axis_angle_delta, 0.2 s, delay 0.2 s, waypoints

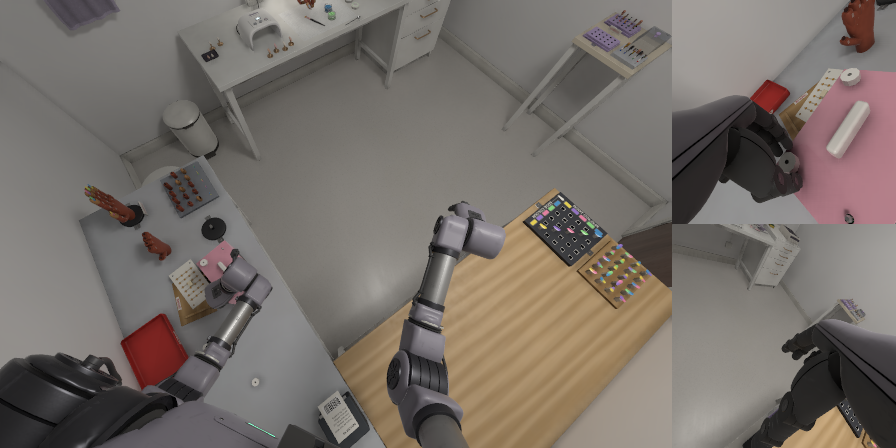R 598 -185 315, 0 0 -100, 100 0 0, 96, tips 15 -12 123, 26 105 124, 5 106 125, -16 106 122, -40 102 103. L 177 402 134, 0 0 -100, 68 -73 0, 31, tips 15 -23 125, 22 -69 126, 5 -68 125, -12 -42 59, -27 -39 54. Base. Camera 212 21 1052, 34 14 -93, 38 -93 0

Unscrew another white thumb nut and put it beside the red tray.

right position: 0.0 0.0 0.0
left position: 0.1 0.1 0.0; rotation: 0.00 -0.01 -1.00 52.5; gripper: 3.3; thumb: 0.0 0.1 0.0; index: 0.0 -0.1 0.0; middle: 0.0 -0.1 0.0; ring: 0.0 0.2 0.6; little: 0.1 0.2 0.5
base: 0.0 0.0 0.0
